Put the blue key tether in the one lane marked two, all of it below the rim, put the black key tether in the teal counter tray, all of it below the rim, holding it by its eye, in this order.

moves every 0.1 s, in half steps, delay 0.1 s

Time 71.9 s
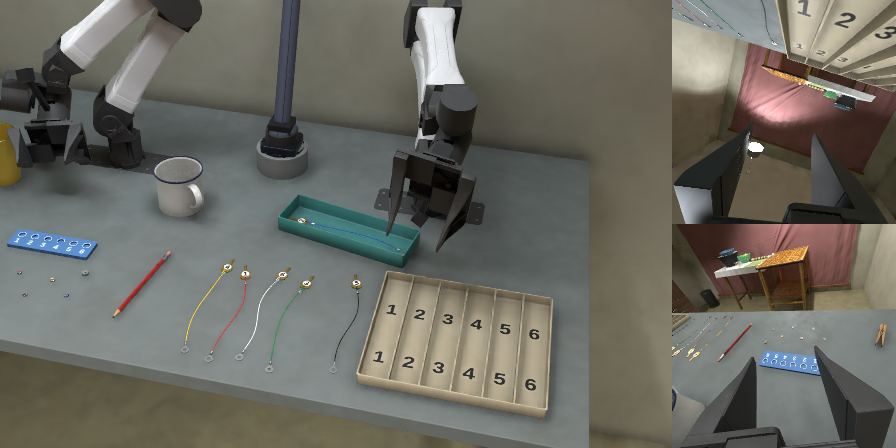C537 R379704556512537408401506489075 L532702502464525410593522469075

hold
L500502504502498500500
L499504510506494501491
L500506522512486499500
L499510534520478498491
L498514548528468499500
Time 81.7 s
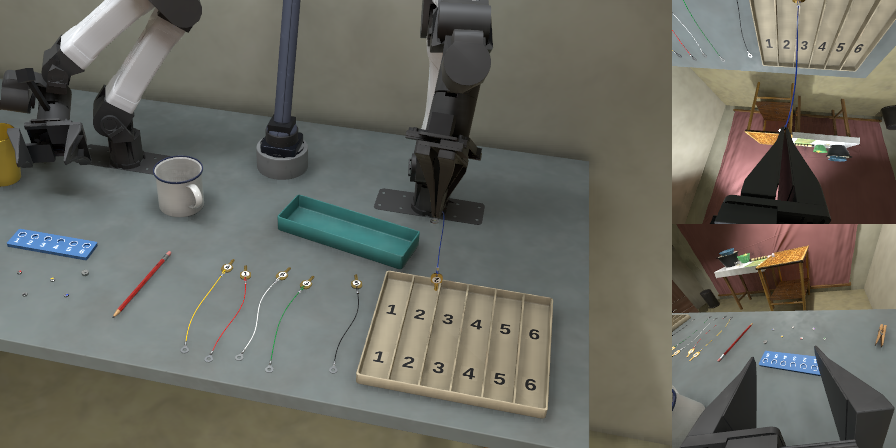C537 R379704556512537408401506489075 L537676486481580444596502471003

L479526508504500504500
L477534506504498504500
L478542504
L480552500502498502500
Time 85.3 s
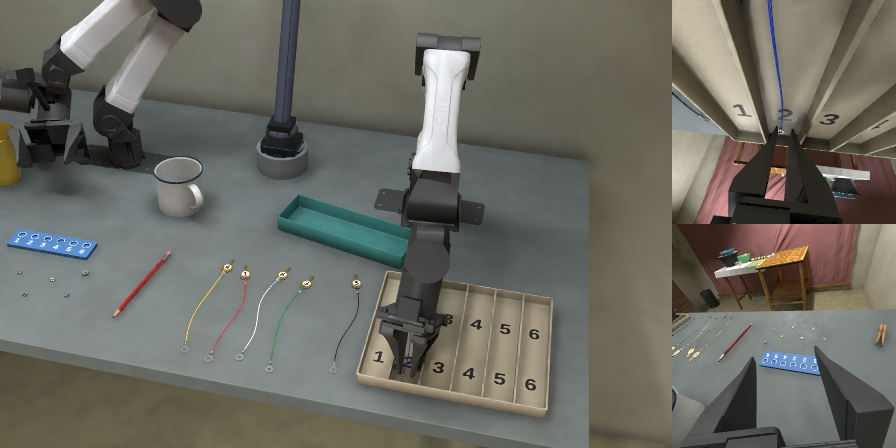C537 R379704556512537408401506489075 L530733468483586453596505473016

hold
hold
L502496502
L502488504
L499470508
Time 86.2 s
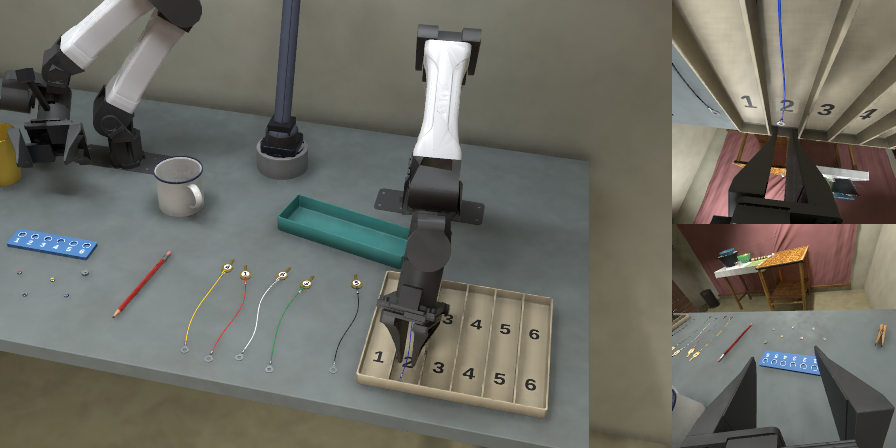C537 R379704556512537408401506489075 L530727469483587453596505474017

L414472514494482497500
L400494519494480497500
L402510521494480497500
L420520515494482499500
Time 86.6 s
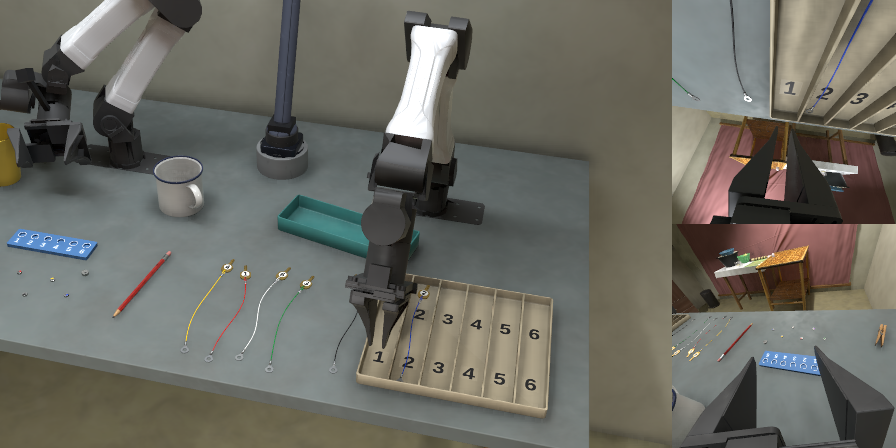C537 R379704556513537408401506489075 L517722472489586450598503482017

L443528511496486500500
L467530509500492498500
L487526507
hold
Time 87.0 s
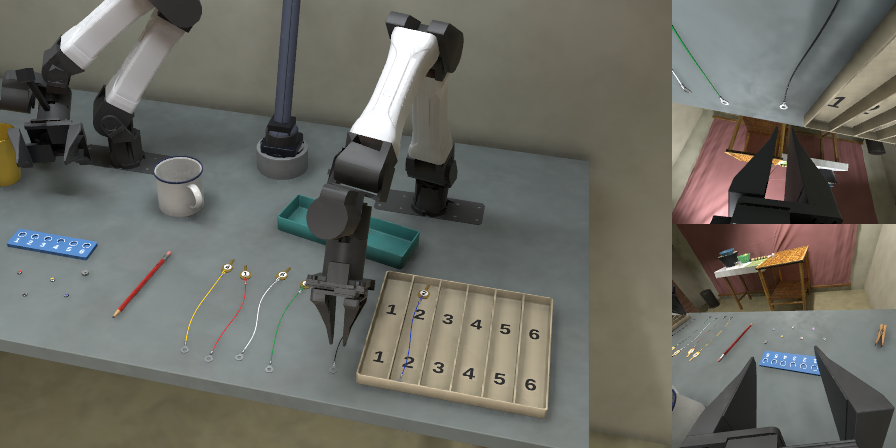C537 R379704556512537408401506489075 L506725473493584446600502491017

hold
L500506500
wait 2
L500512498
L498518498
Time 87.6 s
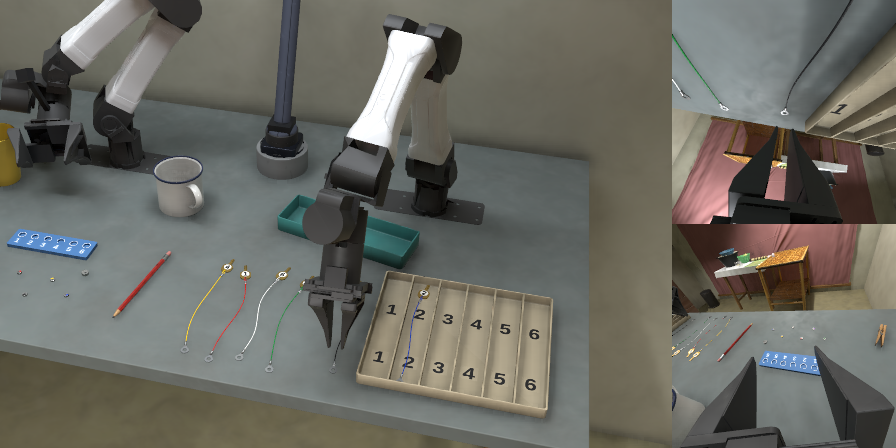C537 R379704556512537408401506489075 L505726474493584447600502491017

L496526498
L496534498
L496536498
L498536498
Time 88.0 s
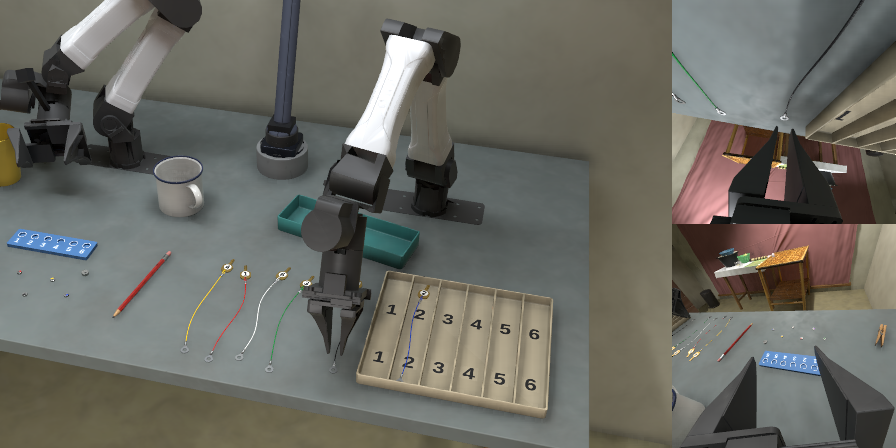C537 R379704556512537408401506489075 L505730473494584446600502491017

L500528498
L498520500
L498512500
L502510500500500500484
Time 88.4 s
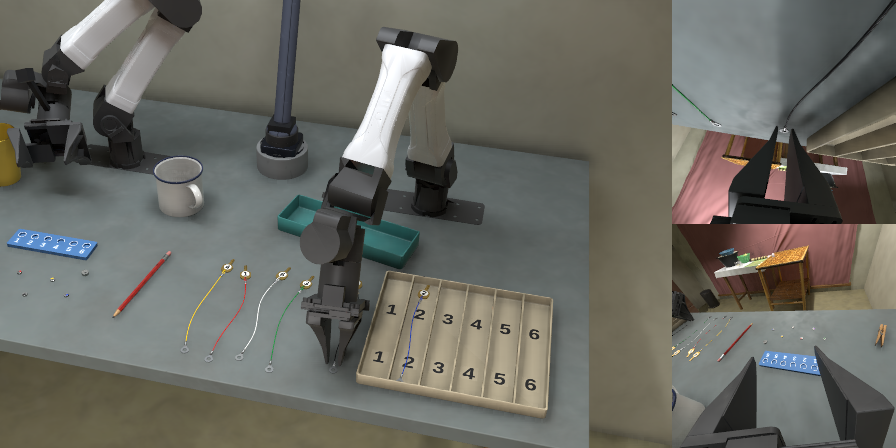C537 R379704556512537408401506489075 L505734473494584447600502491016

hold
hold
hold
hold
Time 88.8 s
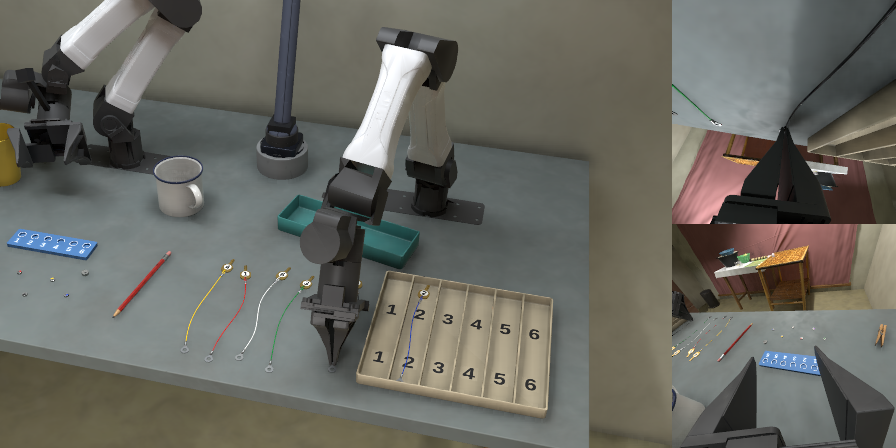C537 R379704556512537408401506489075 L505734473493584446600502491003

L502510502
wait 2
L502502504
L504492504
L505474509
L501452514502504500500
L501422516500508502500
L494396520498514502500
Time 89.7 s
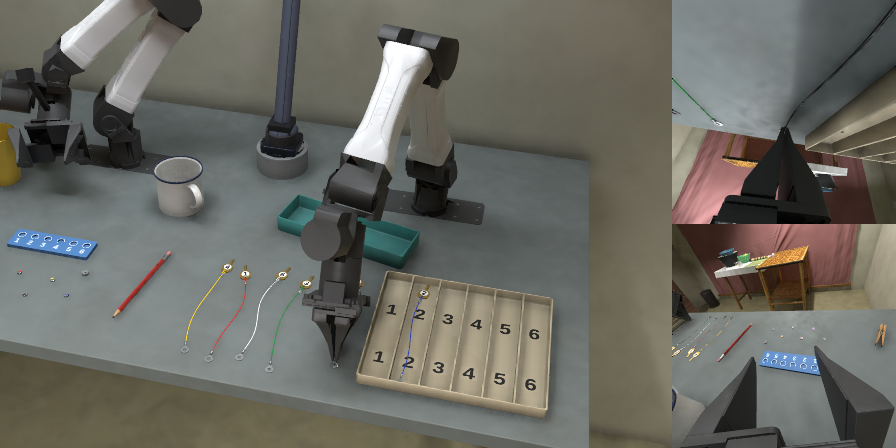C537 R379704556512537408401506489075 L505732474494585448600502491003

L493380528498520502500
L492372539498524504500
L491372553500528504500
L490374563498528504500
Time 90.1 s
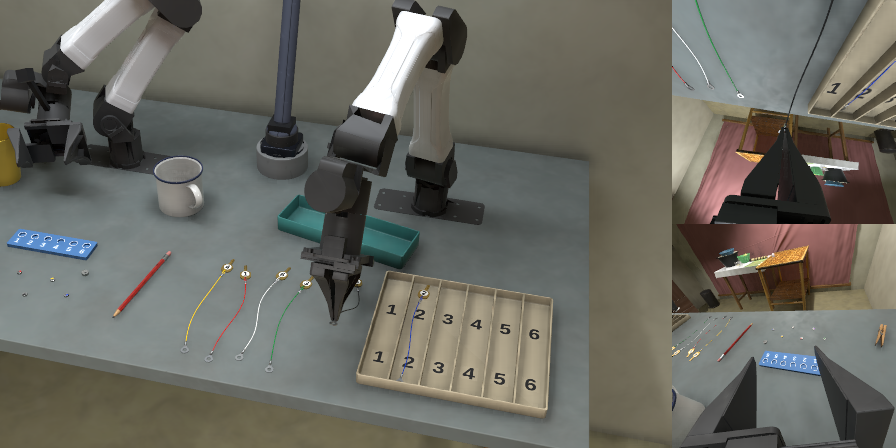C537 R379704556512537408401506489075 L504713479487584448598503481003

L491380572498528504500
L493384580496528504500
L494390586496530504500
L496398592496534504500
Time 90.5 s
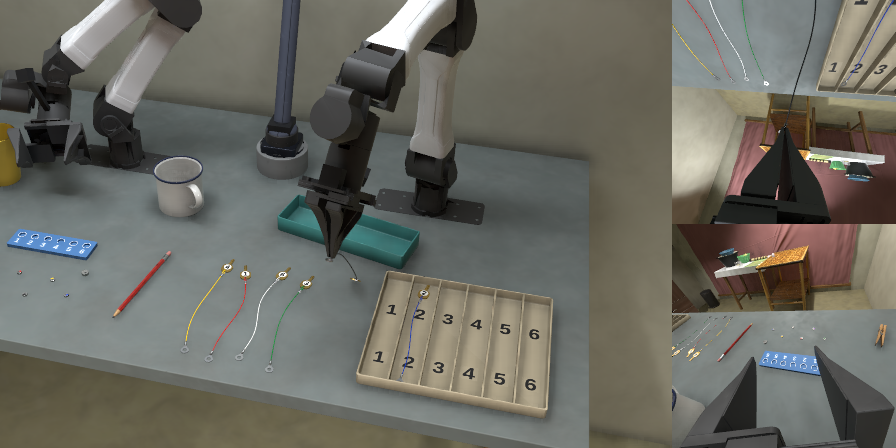C537 R379704556512537408401506489075 L503693490477583450593505465002

L499416598496540504500
L500434606498548502500
L502454613500556502500
L501470617500564504500
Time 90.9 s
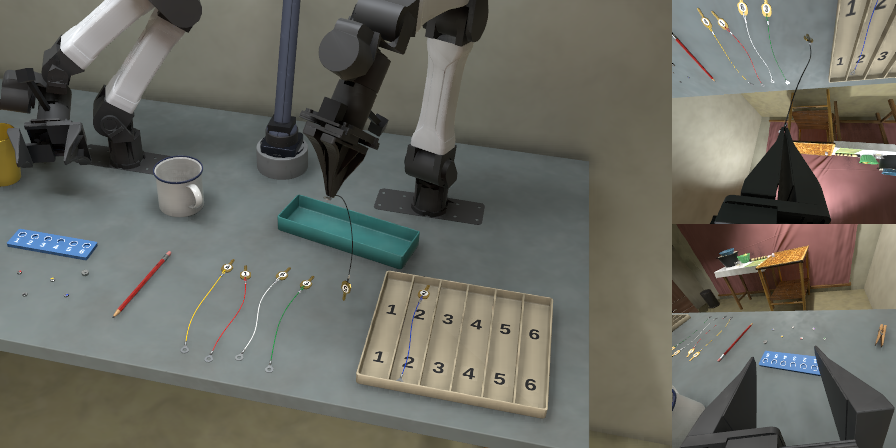C537 R379704556512537408401506489075 L503679506465582455583505444002

L507484623502566504500
L510496629502566504500
L513502622504562502500
L511504603504554502500
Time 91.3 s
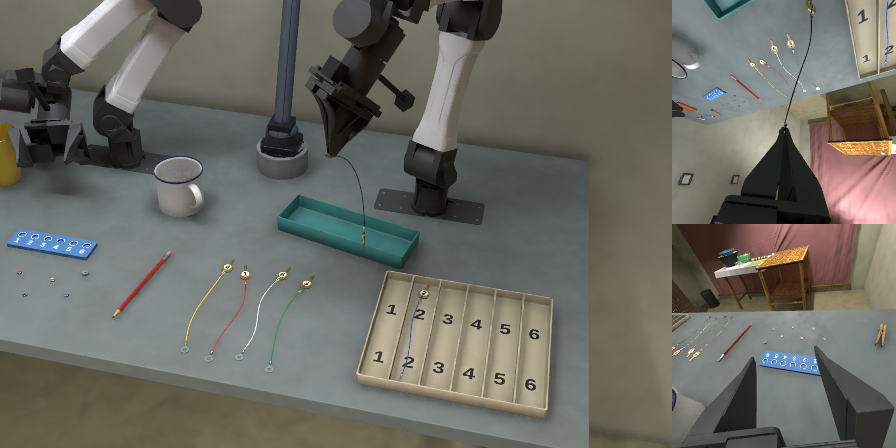C537 R379704556512537408401506489075 L504675526449581472556507417002

L509504575502540502500
L505502551502526502500
L503502528500514500500
L501500514
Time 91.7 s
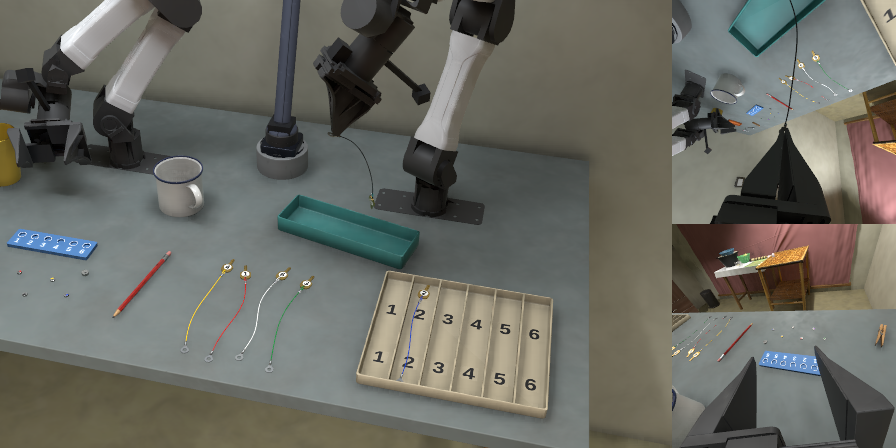C537 R379704556512537408401506489075 L505676541443581488532508406002

hold
L502502504502502500500
hold
hold
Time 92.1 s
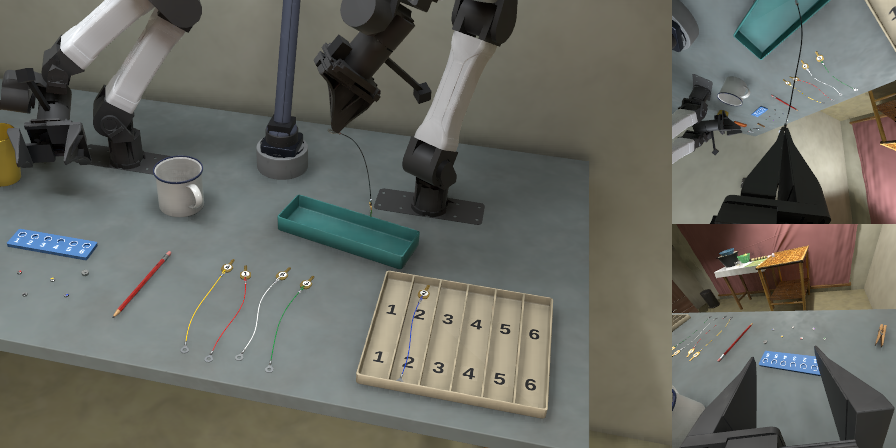C537 R379704556512537408401506489075 L505676542442581489530508405002

hold
hold
hold
hold
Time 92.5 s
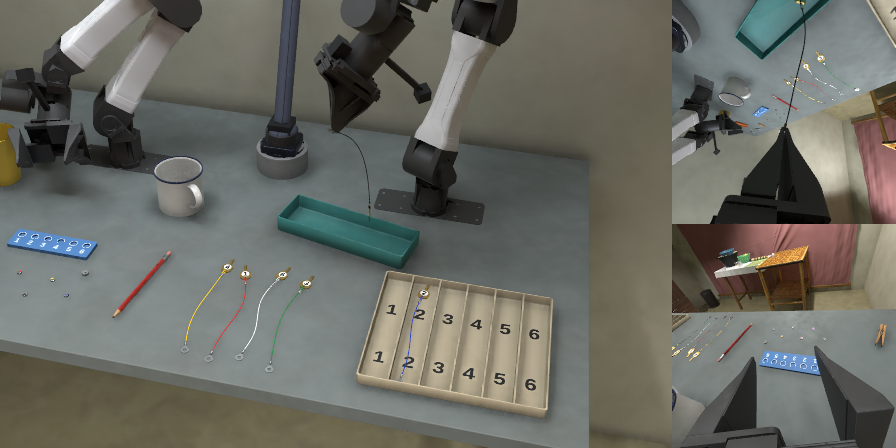C537 R379704556512537408401506489075 L505676542442581489529508405002

hold
hold
hold
hold
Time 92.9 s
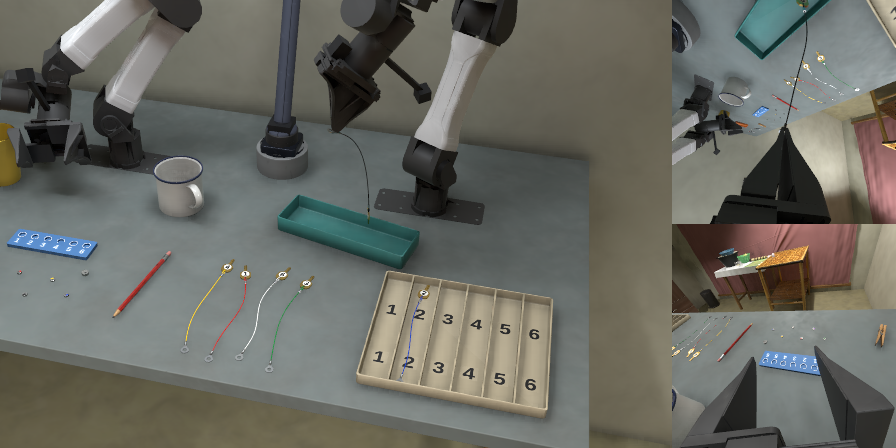C537 R379704556512537408401506489075 L505676542442581489529508405002

hold
hold
hold
hold
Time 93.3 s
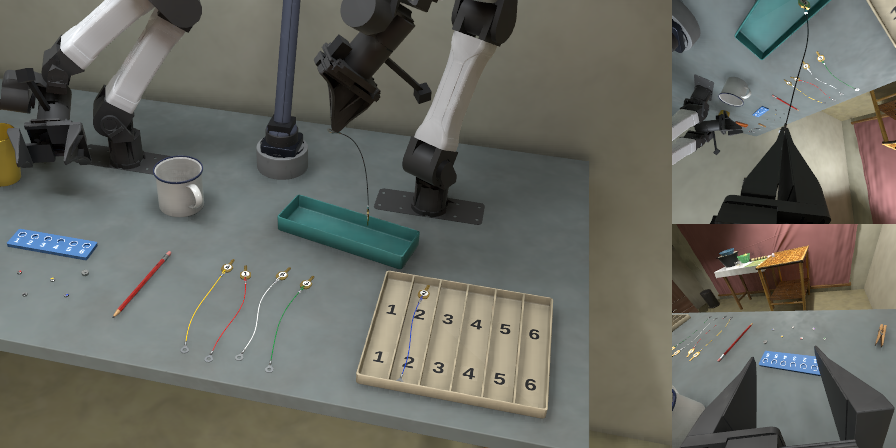C537 R379704556512537408401506489075 L505676542442581489529508405002

hold
hold
hold
hold
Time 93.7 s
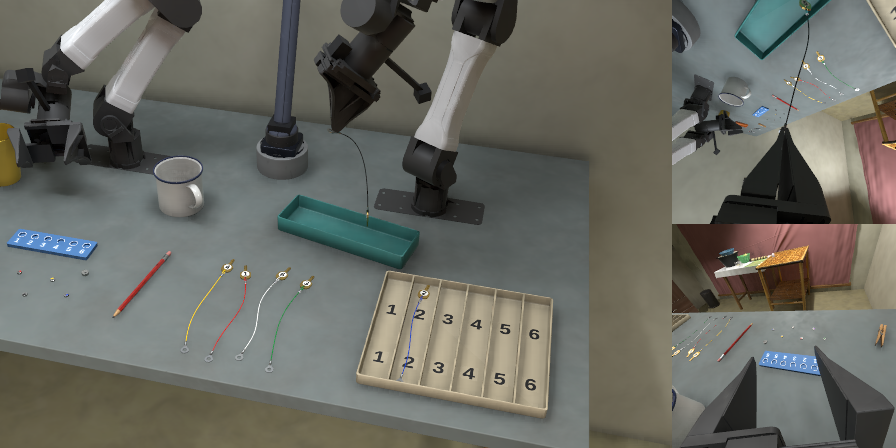C537 R379704556512537408401506489075 L505676542442581489529508405002

hold
hold
L502510502
L504520502500502500500
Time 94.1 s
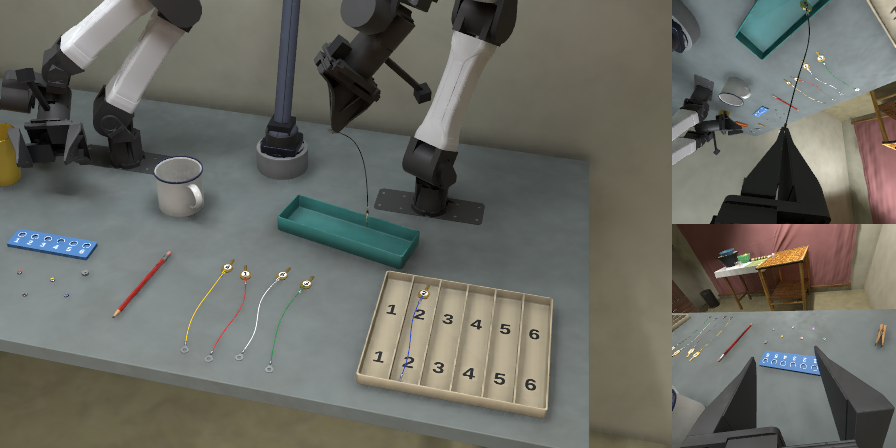C537 R379704556512537408401506489075 L505676542442581489529508405002

L504538500500506500500
L502552500500510502500
L497570506502516500500
L493584513502524500500
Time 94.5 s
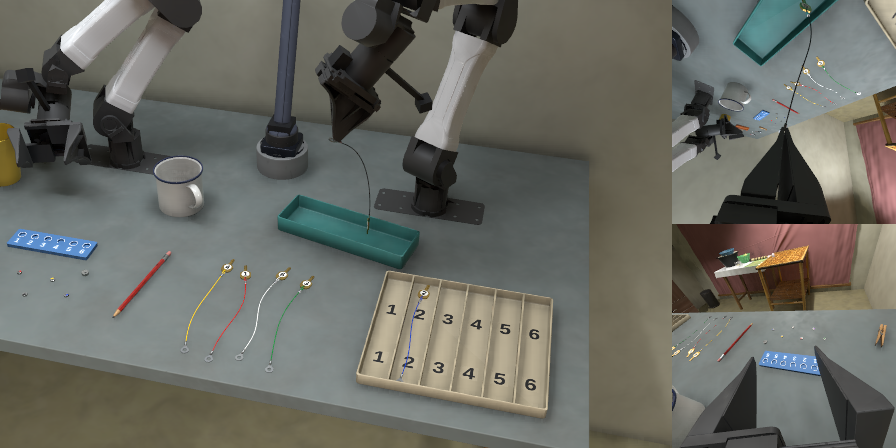C537 R379704556512537408401506489075 L506681542442581491527509404002

L486592525500534498500
L478596538500544498500
L469596551500550496500
L465596557500550496500
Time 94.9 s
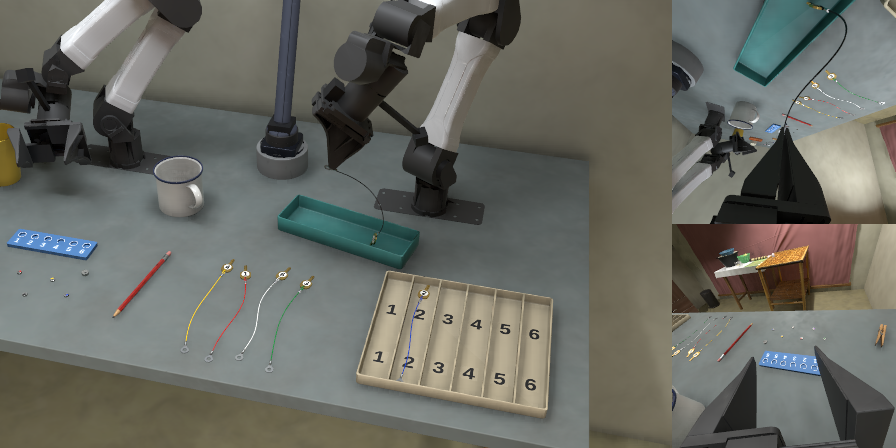C537 R379704556512537408401506489075 L504696546443582502509509401002

L459598554500548496500
L457600548501542494500
L462596541501534494500
L471590535501526494500
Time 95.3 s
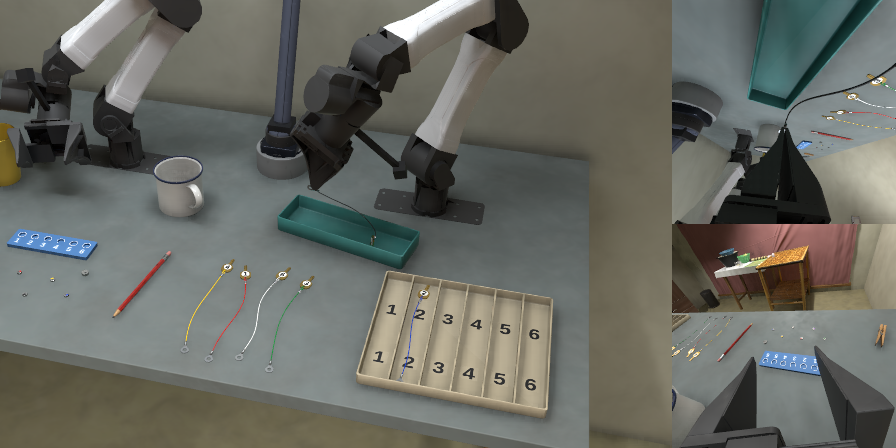C537 R379704556512537408401506489075 L497712554448584517481508402002

L480580526498516496500
L486570519498510496500
L493556511
L497542508
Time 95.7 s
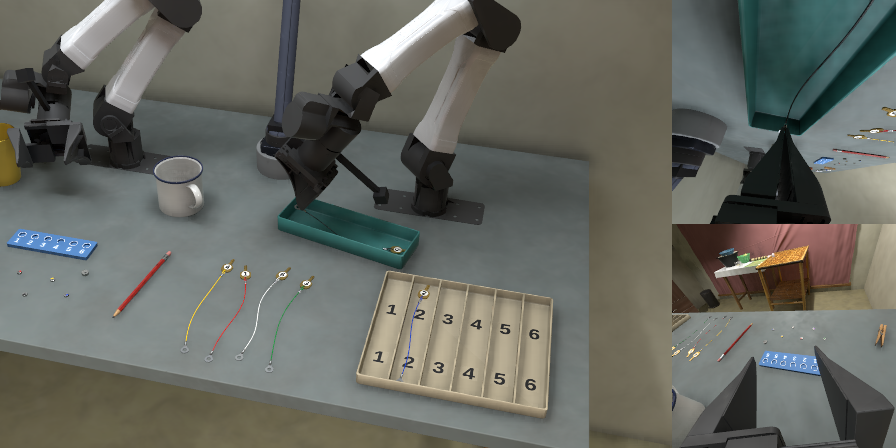C537 R379704556512537408401506489075 L493726559452585523470509405002

L498530504
L498520504
L500512502
hold
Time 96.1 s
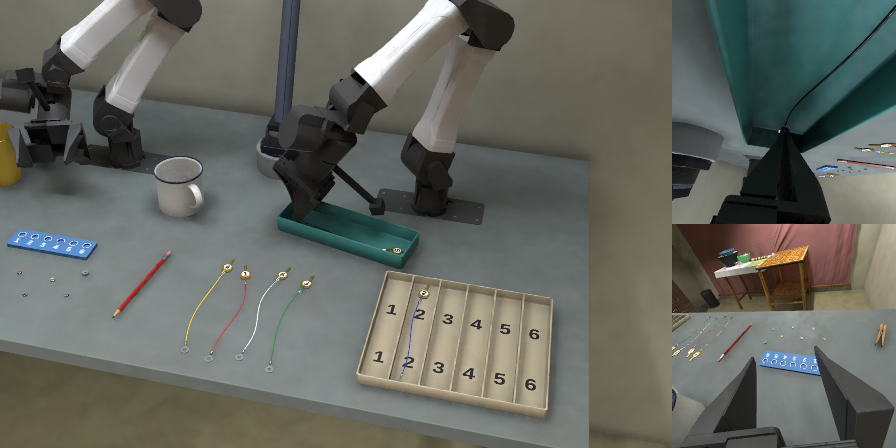C537 R379704556512537408401506489075 L492732560453585523469508405002

hold
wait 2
L502506502500502498514
hold
hold
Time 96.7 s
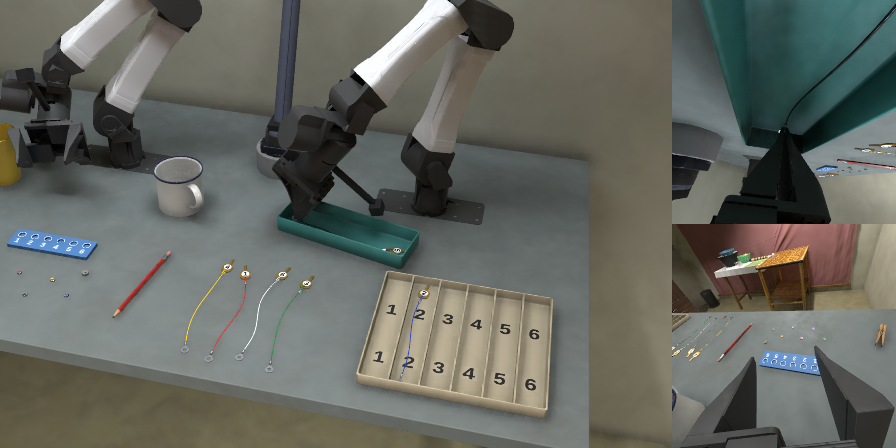C537 R379704556512537408401506489075 L492732560453585523469508405009

L502504502500500500500
hold
hold
hold
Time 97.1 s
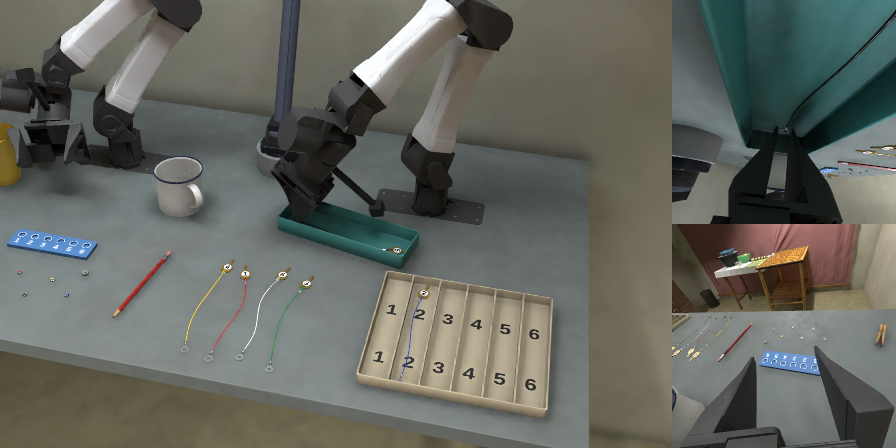C537 R379704556512537408401506489075 L492732560453585523469509405016

L502494500
L504482500
L504464500
L500444496500498500510
L499426488500492502500
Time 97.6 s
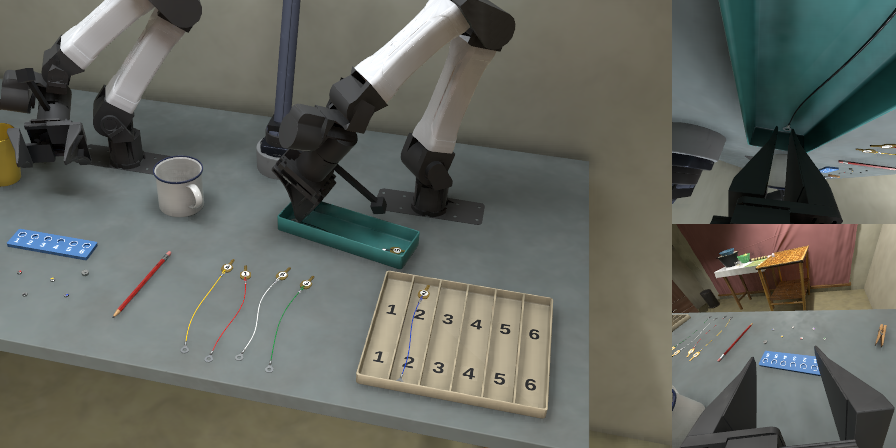C537 R379704556512537408401506489075 L493730560454586523469509405016

L502412478500482502531
L505402464500468502500
L508396455498456502520
L511400451498450504500
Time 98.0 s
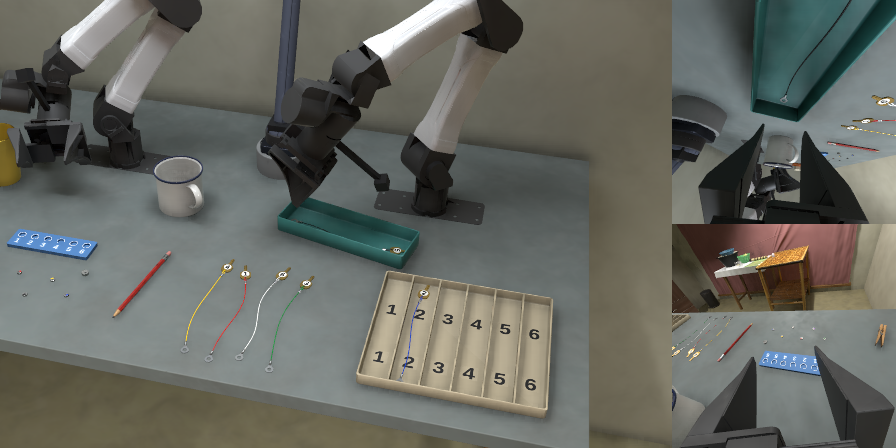C537 R379704556512537408401506489075 L493717557451585519478509403049

L512410455498452504507
L513432465500462502500
L510452475500472500500
L507472485
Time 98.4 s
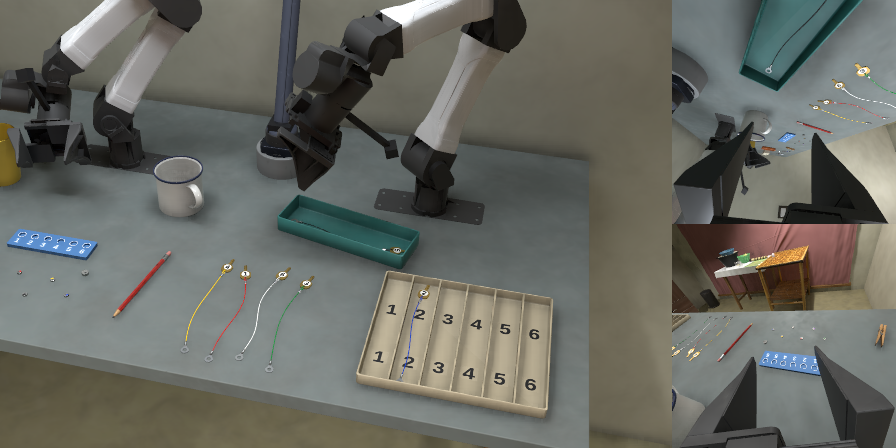C537 R379704556512537408401506489075 L494702549446584504505508400075

hold
hold
hold
hold
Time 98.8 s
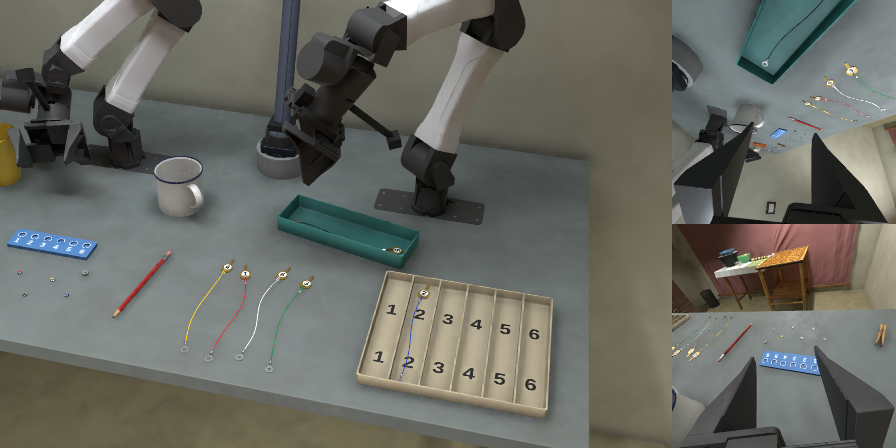C537 R379704556512537408401506489075 L495698548446584501511508401075

hold
hold
hold
hold
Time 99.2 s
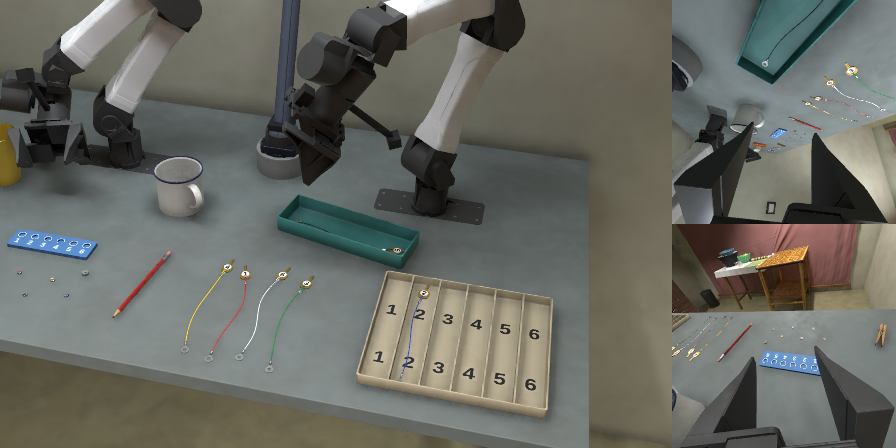C537 R379704556512537408401506489075 L495698548446584501511508401075

hold
hold
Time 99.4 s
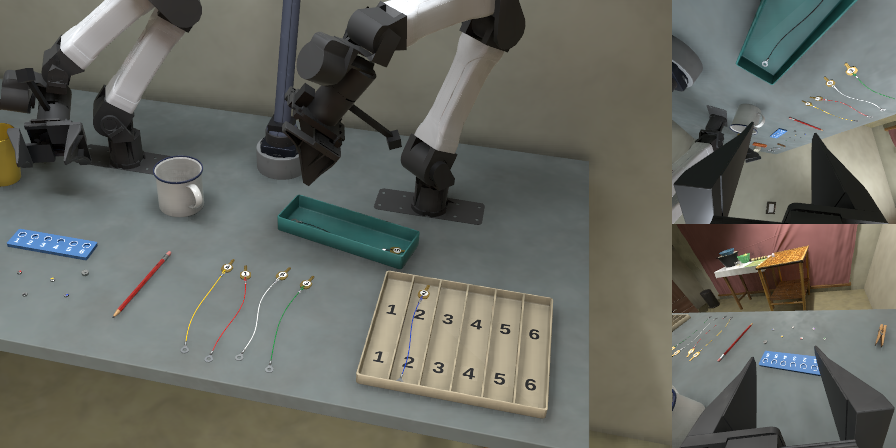C537 R379704556512537408401506489075 L495698548446584501511508401075

L502496498
done
